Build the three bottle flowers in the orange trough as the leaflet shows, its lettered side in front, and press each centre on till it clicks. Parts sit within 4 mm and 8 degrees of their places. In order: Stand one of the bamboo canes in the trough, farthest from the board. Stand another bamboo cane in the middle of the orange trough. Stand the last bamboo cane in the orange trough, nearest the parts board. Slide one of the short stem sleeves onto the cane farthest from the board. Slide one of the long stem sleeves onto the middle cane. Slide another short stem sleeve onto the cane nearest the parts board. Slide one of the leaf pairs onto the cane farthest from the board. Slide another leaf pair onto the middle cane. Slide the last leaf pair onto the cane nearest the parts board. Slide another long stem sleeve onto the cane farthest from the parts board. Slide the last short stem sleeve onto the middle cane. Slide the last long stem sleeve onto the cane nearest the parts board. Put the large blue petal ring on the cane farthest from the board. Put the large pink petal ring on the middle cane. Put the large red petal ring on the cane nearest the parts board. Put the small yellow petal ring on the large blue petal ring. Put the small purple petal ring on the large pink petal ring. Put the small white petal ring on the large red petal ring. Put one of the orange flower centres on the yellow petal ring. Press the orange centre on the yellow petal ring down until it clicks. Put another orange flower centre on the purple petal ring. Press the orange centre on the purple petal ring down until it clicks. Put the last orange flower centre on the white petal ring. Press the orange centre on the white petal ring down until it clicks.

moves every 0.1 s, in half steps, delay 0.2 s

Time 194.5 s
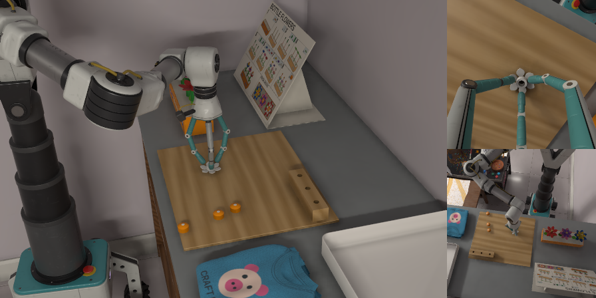C531 R481722597500600500487500599020t500484700i514508700m485509700e439632518

Rt500504499i495498499m504497499
Rt500509498i491495497m510495497
R497496501t500512496i485492494m515492494
R497484503
R498464506t500510497i487492495m514491495
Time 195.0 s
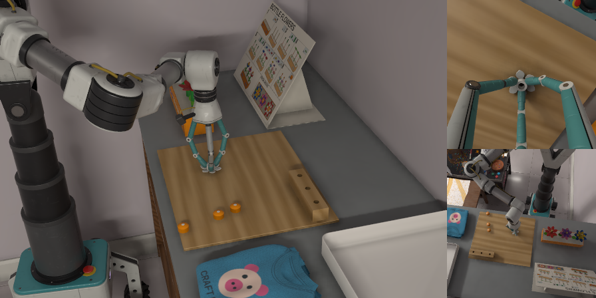C531 R481723597500600500487500599016t500486699i512507699m487508699e439633518

R496436520t500509497e512470502
R492414538i486493495
R485400561
R480396580
R479400593
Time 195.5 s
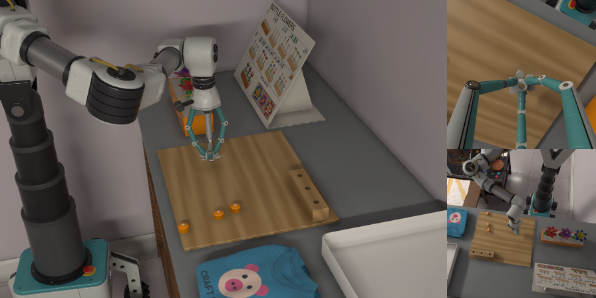C531 R480711602501600500487500599016t500486699i512507699m487508699e442627520

R477404603
R475412608
R474416612e546466586
R474422616e544464592
R473428618
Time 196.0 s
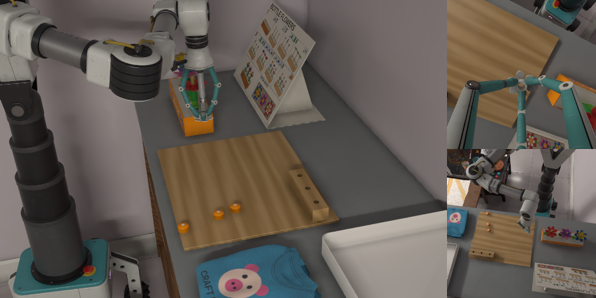C531 R476692623500600500487500599016t500487699i512507699m487508699e452621535

R471438624
R471446624
R472458622
R474470612m515491494
R479486588
